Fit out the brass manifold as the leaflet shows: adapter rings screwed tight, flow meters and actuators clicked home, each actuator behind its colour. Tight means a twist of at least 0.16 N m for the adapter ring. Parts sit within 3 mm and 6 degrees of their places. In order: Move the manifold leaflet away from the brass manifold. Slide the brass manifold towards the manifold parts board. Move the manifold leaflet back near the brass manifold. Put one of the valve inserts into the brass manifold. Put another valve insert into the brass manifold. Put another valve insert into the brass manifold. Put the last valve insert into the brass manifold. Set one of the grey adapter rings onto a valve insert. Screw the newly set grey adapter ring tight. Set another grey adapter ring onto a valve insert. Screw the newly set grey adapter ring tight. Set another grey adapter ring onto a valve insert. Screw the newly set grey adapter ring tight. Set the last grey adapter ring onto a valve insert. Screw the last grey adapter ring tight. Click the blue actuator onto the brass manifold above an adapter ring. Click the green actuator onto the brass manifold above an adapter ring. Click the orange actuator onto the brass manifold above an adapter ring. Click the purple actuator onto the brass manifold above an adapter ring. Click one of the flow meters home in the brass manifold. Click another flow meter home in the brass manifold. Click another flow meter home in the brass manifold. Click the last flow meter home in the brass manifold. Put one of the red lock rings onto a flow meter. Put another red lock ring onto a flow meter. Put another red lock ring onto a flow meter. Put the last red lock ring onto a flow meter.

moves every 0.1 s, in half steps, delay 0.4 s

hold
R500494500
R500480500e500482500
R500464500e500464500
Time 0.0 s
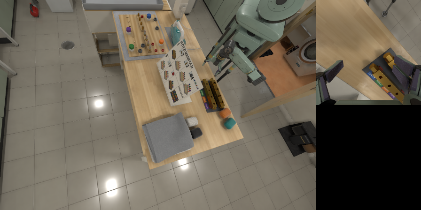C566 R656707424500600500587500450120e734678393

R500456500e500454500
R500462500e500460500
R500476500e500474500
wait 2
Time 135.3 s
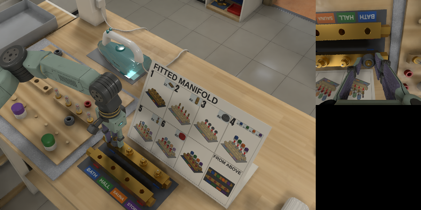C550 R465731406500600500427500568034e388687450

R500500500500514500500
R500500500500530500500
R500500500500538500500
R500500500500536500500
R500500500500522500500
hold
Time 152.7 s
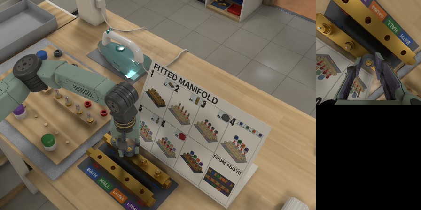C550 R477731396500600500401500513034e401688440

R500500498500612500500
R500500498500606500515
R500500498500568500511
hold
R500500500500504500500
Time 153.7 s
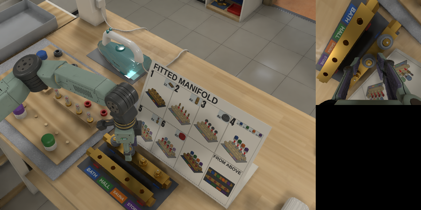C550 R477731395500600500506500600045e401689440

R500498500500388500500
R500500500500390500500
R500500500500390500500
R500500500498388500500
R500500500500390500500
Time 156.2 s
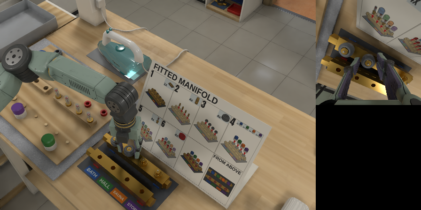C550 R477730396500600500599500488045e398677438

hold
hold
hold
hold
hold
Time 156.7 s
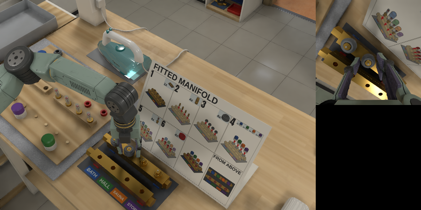C550 R477731396500600500600500500042e398679439

hold
hold
hold
R502500500500544500500
R502500500500588500500
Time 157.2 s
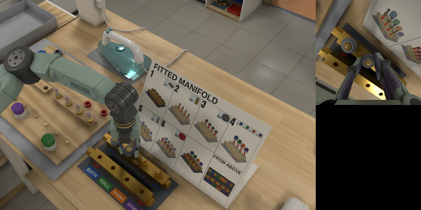C550 R477731395500600500600500500034e398679439

R502500500500612500500
R502500500500612500500
R502500500500612500500
R502500500500612500500
R502500500500612500500
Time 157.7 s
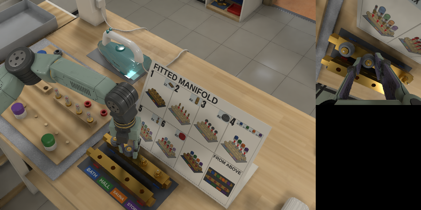C550 R477731396500600500596500470034e399680439

R502500498500612500500
R502500498500612500500
R502500498500614500500
R502500498500614500500e502506500
R502500498500614500500e500496498
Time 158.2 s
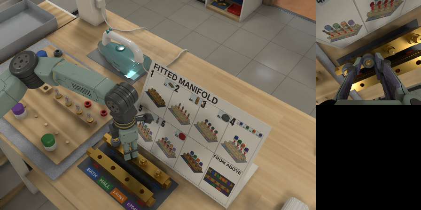C550 R477731396500600500528500404034e400685440

R502500498500614500500
R502500498500612500500
R502500498500612500500e502506500
R502500496500616500500e498488498
R500500498500612500500
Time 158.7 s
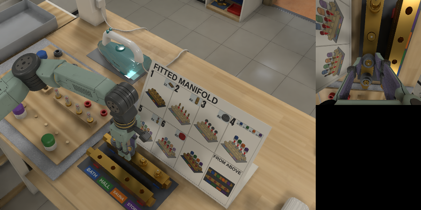C550 R477731396500600500435500424034e401687440

R500500498500612500500
R500500498500612500500
R500500498500614500500e500500500
R500500498500612500500e494486500
R500500498500610500500
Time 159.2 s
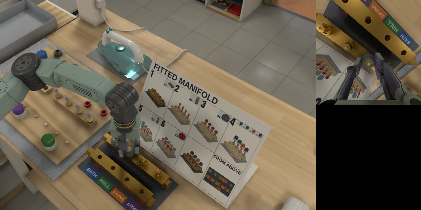C550 R477731396500600500401500513034e401687440

R500500498500612500500
R500500498500604500515
R500500500500568500511
R500500500
R500500500500504500500
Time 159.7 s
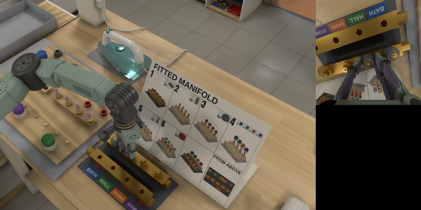C550 R477731396500600500457500590034e401687440

R500500500500492500500
R500500500500454500500
R500500500500412500500
R500500500500390500500
R500500500500384500500
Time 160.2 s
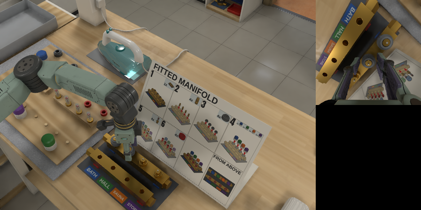C550 R477731395500600500506500600045e401690440

R500500502500384500500
R500498500500386500500
R500500500500382500500
R500500500500384500500
R500500500500384500500
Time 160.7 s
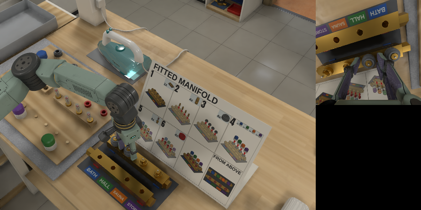C550 R477731395500600500438500578045e400686440

R500498500500384498500
R500500500500382498500
R498500500500384500500
R500500500498382500500e496490498
R500500500500384500500e500500500
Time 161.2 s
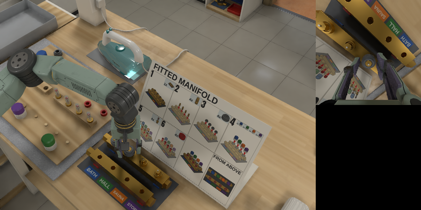C550 R477731396499600500401500488045e399681439

R500500500500386500500
R500500500500382500500e502506502
R500498500500382500500
R500502500500384500500
R500500500500382500500e500500500
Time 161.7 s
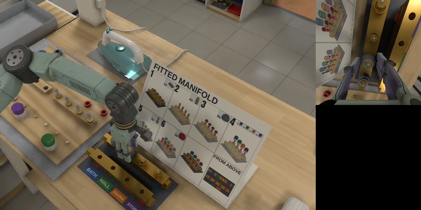C550 R477731396500600500459500409045e398678438

R500500500500386500500e502510504
R500500502500384500500e500504502
R500500500500384500500e500504502
R500500498500384500500
R500500500500384500500
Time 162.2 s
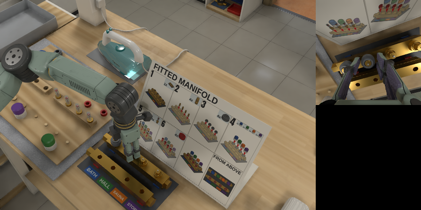C550 R477731395500600500558500419045e398676438

R500498500500382500500
R500500500500392500500e496480492
R500500500500428500500
hold
hold
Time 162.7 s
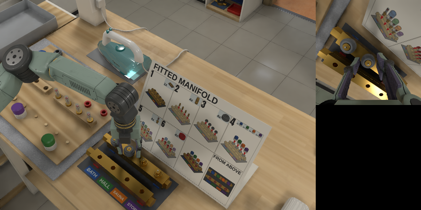C550 R477731395500600500600500509045e398676438

R500500500500500500479
hold
hold
hold
hold
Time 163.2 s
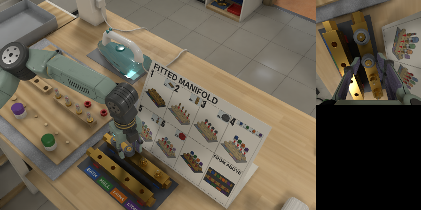C550 R477731395500600500582500557045e397673437

hold
hold
hold
hold
hold
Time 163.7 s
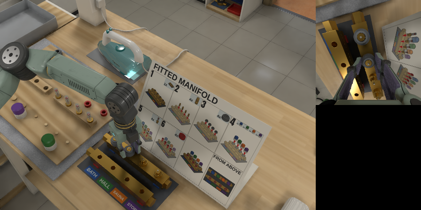C550 R477731395500600500582500557034e397673437

R500500500500544500500
R500500500500586500500
R500500500500608500500
R500500500500608500500
R502500500500606500500
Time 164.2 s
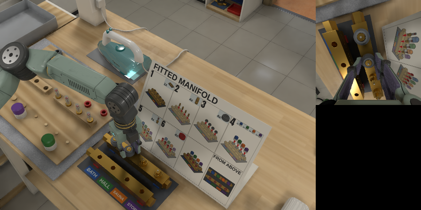C550 R477731395500600500583500556034e397673437

R502500500500608500500
R502500500500610500500
R502500500500610500500
R502500500500608500500
R502500500500608500500
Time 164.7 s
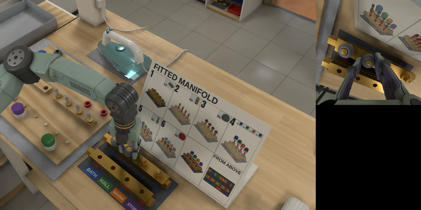C550 R477731395500600500594500466034e398678439

R502500500500606500500
R504500500500608500500
R504500498500610500500e506522502
R502500498500610500500
R502500498500608500500
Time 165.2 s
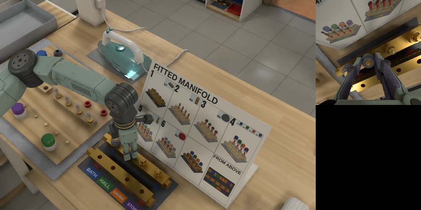C550 R477731396500600500525500403034e399683440

R502500498500608500500e500502500
R502500498500608500500e498490498
R502500498500608500500
R502500496500608500500
R502500496500608500500
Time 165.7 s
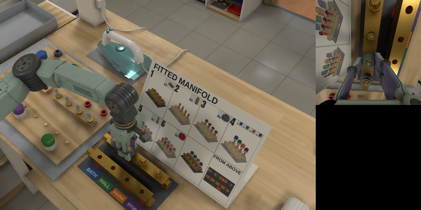C550 R477731396500600500435500424034e401688441

R500500496498610500500e498494500
R500500498498604500500
R500500498500580500500
R500500498500556500500
R500500498500544500500
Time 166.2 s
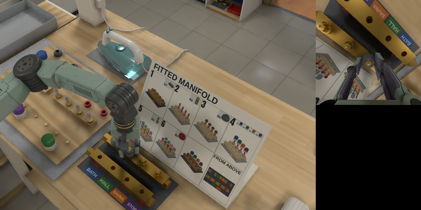C550 R477731396500600501401500510034e401689440

R500500498500538500500
R500500498500528500500
R500500500500488500500
hold
hold
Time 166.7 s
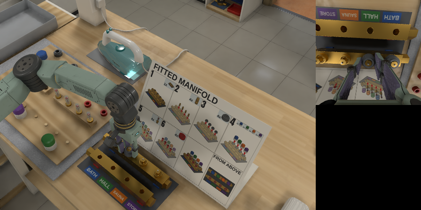C550 R477731396500600500423500564034e401689441

hold
hold
R500500500500514500500
R500500500500528500500
R500500500500536500500
R500500500500534500500e498494500
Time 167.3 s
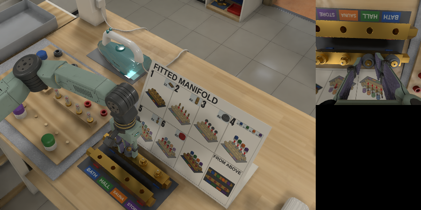C550 R477731396500600500422500563034e401689440

R500500500500524500500
hold
hold
hold
R500500500500502500515
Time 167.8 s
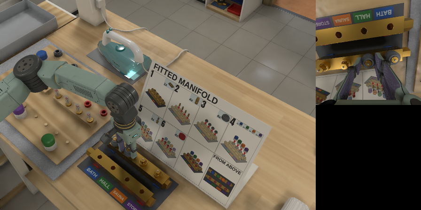C550 R477731396500600500437500578034e401689441

R500500500500502500512
hold
hold
hold
hold
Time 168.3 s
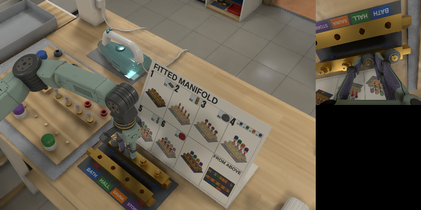C550 R477731396500600500440500580036e401688440

R500488500
R500466500
R498448502500500500507
R496444506500498500500
R484454524500486500500
R470470550500468500500
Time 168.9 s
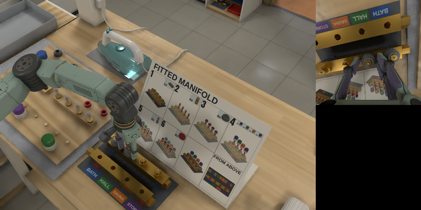C550 R477730396500600500441500580046e401688440

R454484574500454500500
R446492586500448500500
R440498594500446500500
R440500594500450502500
R440502594500452502500
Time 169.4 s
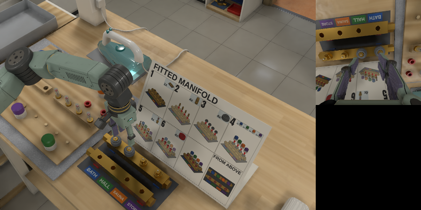C550 R473719403500600500430500571053e397682442

R442502592500452500500
R442504592500452500500
R442506592500454502500
R440508596500452502500
R442508592500454500500
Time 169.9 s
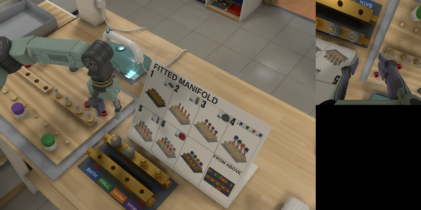C550 R458718427500600500405500532053e377681454

R440508594500452500500
R442510590500454500500
R442510592500454502500
R440512594500452502500
R442512592500452502500
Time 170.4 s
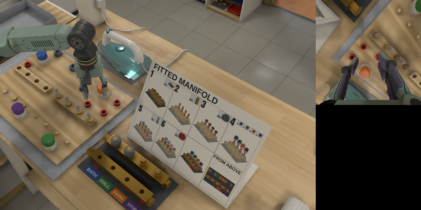C550 R443720451501600500401501490053e358682460

R440514594502450500500
R442516594502450500500
R440518594502450500500
R444520588500450500500
R446522584500448500500
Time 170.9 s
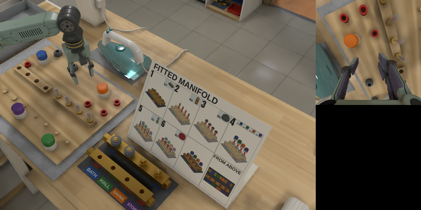C550 R428723475500600499414500450053e343683462

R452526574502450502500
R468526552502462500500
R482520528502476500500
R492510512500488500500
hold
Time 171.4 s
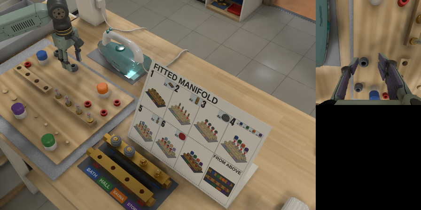C550 R414728499500600499445499416053e334685462

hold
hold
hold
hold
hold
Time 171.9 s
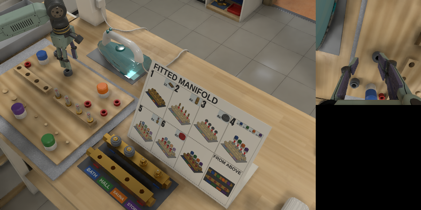C550 R410731504500600499459499409053e332687463

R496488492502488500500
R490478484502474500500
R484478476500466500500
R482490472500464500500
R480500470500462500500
